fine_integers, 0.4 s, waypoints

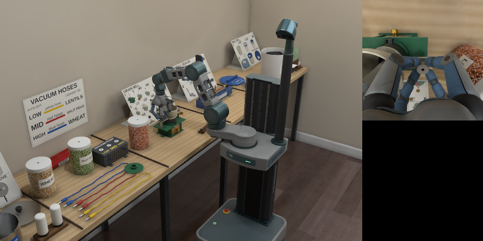R 108 -572 149, 0 0 -100, 70 -71 0, 21, tips 0 -19 158, 20 0 157, 0 21 157, -21 0 157. Base. Camera 1881 920 1280, -71 -54 -45, -60 80 -1
10789,-57168,14851,-29052,-11870,15,2135,0,-1934,15773,1982,0,15718,0,2101,15724,-2078,0,15697,0,0,0

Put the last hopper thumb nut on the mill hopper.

10804,-57190,14031,-29047,-11872,-43,689,0,-1005,15330,475,100,15008,100,495,14921,-681,100,14998,-3,0,-2
